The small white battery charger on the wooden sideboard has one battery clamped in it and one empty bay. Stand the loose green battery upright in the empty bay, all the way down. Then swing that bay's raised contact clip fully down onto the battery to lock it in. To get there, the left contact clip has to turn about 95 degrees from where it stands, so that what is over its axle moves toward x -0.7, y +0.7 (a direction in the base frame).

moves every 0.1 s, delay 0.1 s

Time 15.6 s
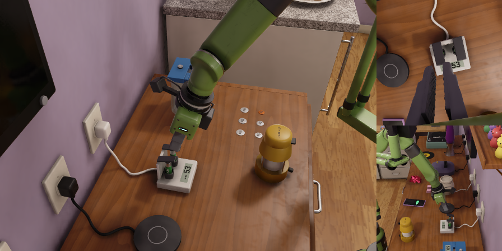C542 R492638389470595507523500597020

R515472497500500500540
R510481498500500500529
R506491499
hold
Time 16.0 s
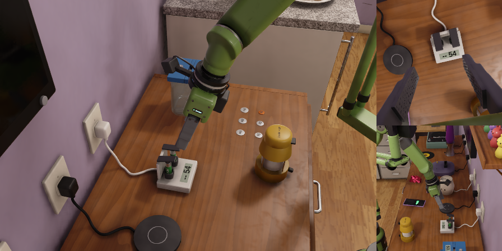C542 R498628388469595507523500597070

R500499500
hold
hold
hold
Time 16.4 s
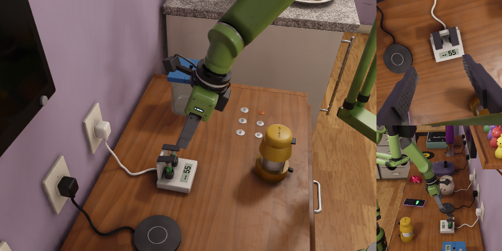C542 R498627388470595507523500597070

R493510501500500500460
R485521503500500500460
R478532505500500500460
R476536506
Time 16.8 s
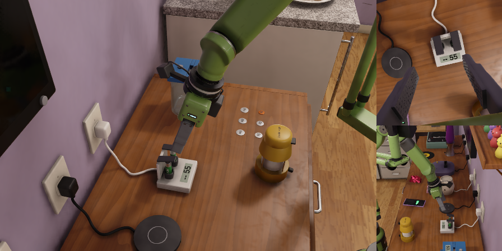C542 R494633389470595507523500597066

R481535504500500500460
R488529502500500500460
R494523501500500500467
R498519501
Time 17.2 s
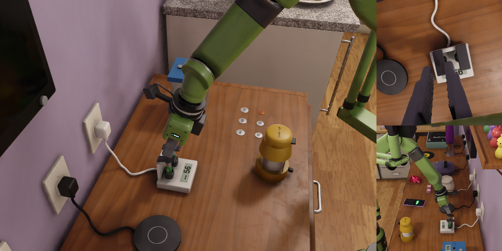C542 R487646390470595507523500597012

R500516500
R500513500
R500509500
R500506500
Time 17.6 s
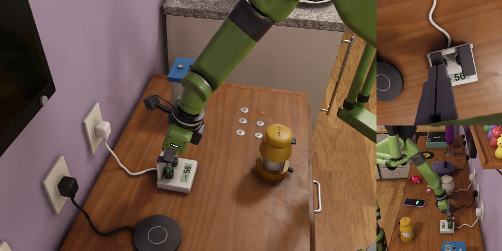C542 R487652390470595507523500597000

R500506500
R500508500
R500508500
hold
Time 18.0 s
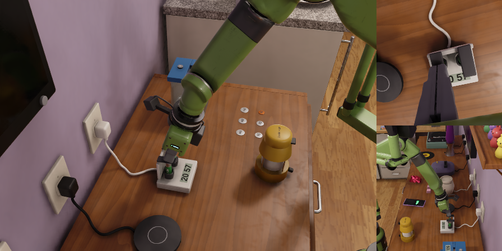C542 R487653390470595507523500597000

hold
R500507500
R500506500
R500505500
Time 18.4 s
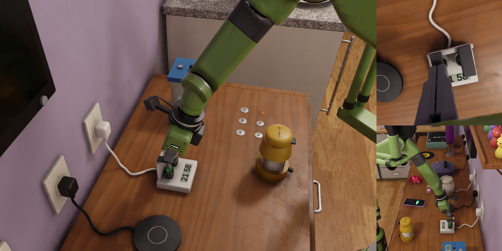C542 R487653390470595507523500597000

R500504500
R500503500
hold
R500502500
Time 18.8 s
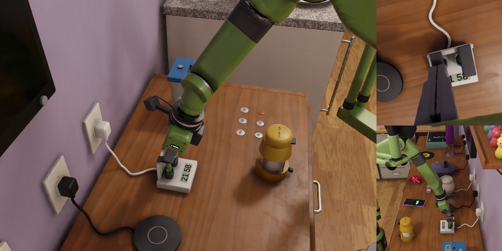C542 R487653390470595507523500597000

hold
R500501500
hold
R500500500
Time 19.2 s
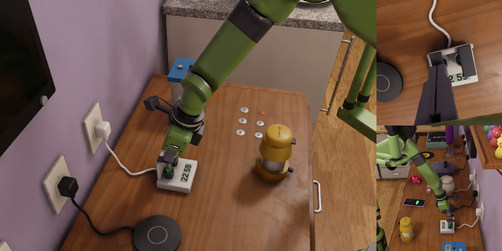C542 R487653390470595507523500597000

hold
R500500500
R500499500
R500498500
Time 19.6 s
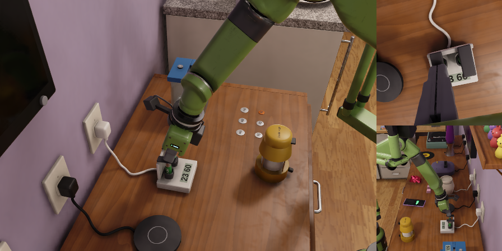C542 R487652390470595507523500597000

R500497500
hold
hold
hold
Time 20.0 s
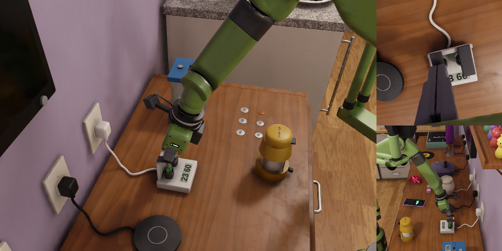C542 R487652390470595507523500597000

hold
R502490500
R505480499500500500540
R511469498500500500540
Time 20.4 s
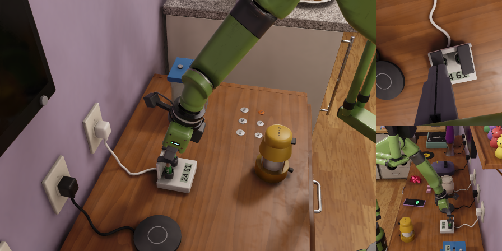C542 R487649390470595507523500597000

R517464496500500500540
R519462495500500500540
R519465495500500500540
R515472497500500500533
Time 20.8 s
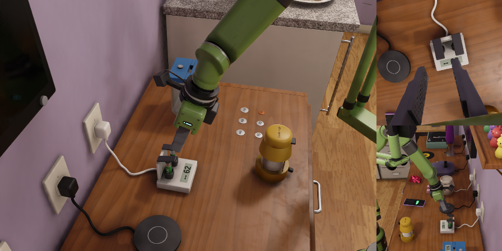C542 R494635388470595507523500597044

R511481498
R506491499
hold
hold
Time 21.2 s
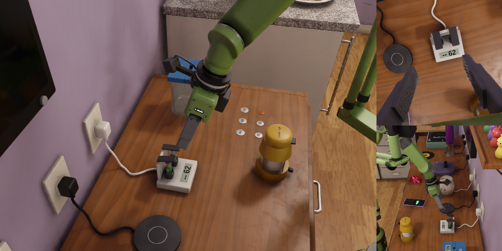C542 R498628388470595507523500597070

R499500500
hold
hold
R493509502500500500460
